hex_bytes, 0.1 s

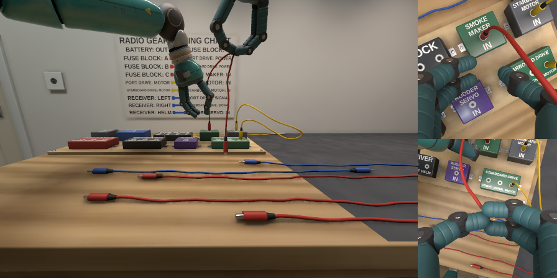R 55 -113 338, -15 91 40, 96 3 28, 0, tips 0 -6 129, 12 3 130, -12 4 131. L -27 10 463, 30 91 29, 87 -13 -48, 23, tips 0 20 145, 12 -20 146, -12 -19 147. Base. Head 0 13. Camera 127, 0 22 98, 100 0 0

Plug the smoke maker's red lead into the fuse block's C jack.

7F67FF81D800800800FFF8008008008008008008008008007B880F7747F781F80BCB7800800800800800800800800800800800800800800
